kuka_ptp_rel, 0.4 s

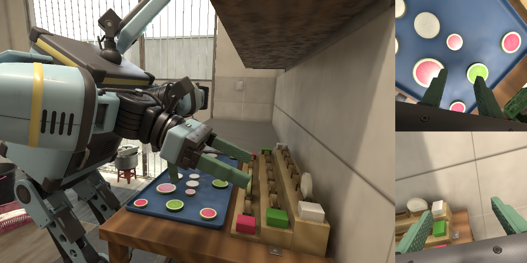R joints 134 69 -111 125 18 -53 -92, 609 -322 189, 94 1 -34, 0 -100 -1, 90. L joints 118 -10 -89 87 77 -90 -55, 422 -151 72, 19 -3 -98, 46 -88 12, 42. Torso joints 372. Base. Camera 619 -645 310, -25 94 -21, 96 27 3

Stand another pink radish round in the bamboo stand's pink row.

R: PTP_REL {A1 2.03, A2 6.05, A3 0.43, A4 2.06, A5 3.23, A6 2.57, A7 -5.11}
L: PTP_REL {A1 -10.33, A2 -3.18, A3 6.10, A4 -9.26, A5 9.41, A6 3.68, A7 2.29}
